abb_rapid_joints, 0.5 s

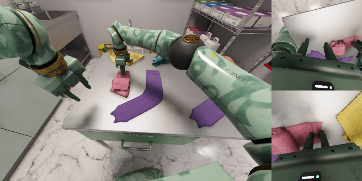R joints 110 0 -98 43 -115 105 -67, 664 -33 854, 1 0 -100, 98 -22 1, 21. L joints 118 43 -85 121 133 -108 -16, 470 138 939, 12 -11 -99, 76 -63 16, 49. Torso joints 178. Base. Head -12 50. Camera 217 -16 1205, 63 -13 -77, -21 -98 0
T_ROB_R: MoveAbsJ [110.3,-0.4,-97.8,43.5,-115.2,105.1,-67.2], vmax, fine, tool0;
T_ROB_R: g_MoveTo 21.4;
T_ROB_L: MoveAbsJ [117.7,43.4,-85.0,121.4,132.7,-108.1,-16.2], vmax, fine, tool0;
T_ROB_L: g_MoveTo 48.6;
Set_torso [178.4];
Set_base [0.0,0.0,0.0];
Set_head [-12.0,50.0];

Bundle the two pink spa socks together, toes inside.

T_ROB_R: MoveAbsJ [110.1,0.4,-97.7,45.7,-115.3,104.8,-65.7], vmax, fine, tool0;
T_ROB_R: g_MoveTo 8.2;
T_ROB_L: MoveAbsJ [117.7,43.4,-85.0,121.3,132.7,-108.1,-16.3], vmax, fine, tool0;
Set_base [0.0,0.1,0.0];
